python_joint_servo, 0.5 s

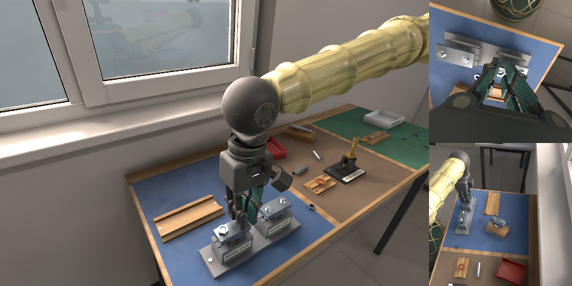R joints 116 25 79 123 -70 -78 -94, 513 62 110, -1 0 -100, -13 99 0, 15. Torso joints 477. Camera 238 228 465, 80 -31 -51, -36 -93 -1
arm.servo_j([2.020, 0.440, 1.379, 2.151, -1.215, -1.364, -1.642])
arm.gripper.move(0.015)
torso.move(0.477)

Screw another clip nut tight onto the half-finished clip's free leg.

arm.servo_j([2.133, 0.414, 1.261, 2.151, -1.150, -1.252, -0.628])
arm.gripper.move(0.010)
